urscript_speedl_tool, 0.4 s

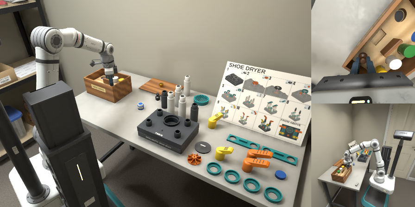R -289 655 1206, 0 100 1, -18 -1 98, 19. Base. Camera 752, -2 55 83, 100 4 0

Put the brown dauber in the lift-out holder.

speedl(in_tool([0.000, 0.000, 0.000, 0.00, 0.00, 0.00]), a=5)
rq_move(177)
set_base([0.000, 0.000, 0.000])
